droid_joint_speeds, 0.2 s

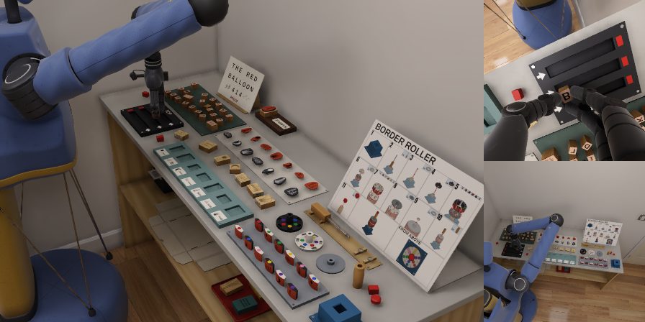R joints 116 14 -104 132 -66 13 134, 480 68 66, 0 3 -100, 28 96 3, 9, tips 0 -16 176, 15 19 178, -15 12 176. Torso joints 534. Base. Camera 146 -1937 1065, 27 81 -52, 95 -32 0

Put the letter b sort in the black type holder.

[-0.08, -0.02, -0.07, 0.02, 0.02, -0.13, 0.01, 1.00, 0.000, 0.000, 0.000, 0.000, 0.000, 0.000, 0.000, 0.000, 0.000, 0.001, 0.000, 0.000, 0.00]
